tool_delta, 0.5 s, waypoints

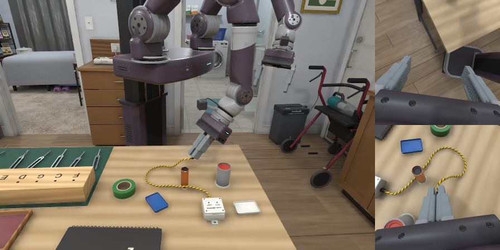R 32 362 584, -56 79 -26, -56 -14 81, 5. L 301 200 787, -25 91 -32, -85 -4 53, 94. Camera 438, 1 42 91, 100 -3 0

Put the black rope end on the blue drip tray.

R534419523496504519495 L501500500
